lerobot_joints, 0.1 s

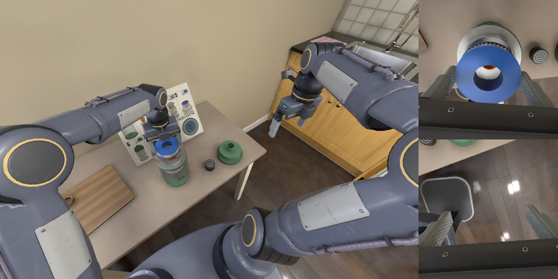R joints 29 -10 3 97 -18 84 -25, 293 -424 354, 0 0 -100, 0 -100 0, 110. L joints -36 45 -2 76 -16 72 41, 478 -41 239, 0 0 -100, 0 -100 0, 91. Torso joints 498. Base. Camera 43 -33 747, 59 -26 -76, -40 -92 0
{"right_j1.pos": 29.2, "right_j2.pos": -9.6, "right_j3.pos": 3.5, "right_j4.pos": 97.0, "right_j5.pos": -17.6, "right_j6.pos": 83.9, "right_j7.pos": -25.2, "right_grip.pos": 100, "left_j1.pos": -35.7, "left_j2.pos": 44.7, "left_j3.pos": -2.1, "left_j4.pos": 76.0, "left_j5.pos": -15.8, "left_j6.pos": 71.6, "left_j7.pos": 40.8, "left_grip.pos": 83, "t1.pos": 497.5, "forward.pos": 0.0, "left.pos": 0.0, "turn_left.pos": 0.0}

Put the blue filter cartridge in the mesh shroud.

{"right_j1.pos": 29.2, "right_j2.pos": -9.6, "right_j3.pos": 3.5, "right_j4.pos": 97.0, "right_j5.pos": -17.5, "right_j6.pos": 83.9, "right_j7.pos": -25.2, "right_grip.pos": 100, "left_j1.pos": -35.6, "left_j2.pos": 45.9, "left_j3.pos": -2.1, "left_j4.pos": 77.2, "left_j5.pos": -15.8, "left_j6.pos": 69.1, "left_j7.pos": 41.3, "left_grip.pos": 79, "t1.pos": 497.6, "forward.pos": 0.0, "left.pos": 0.0, "turn_left.pos": 0.0}
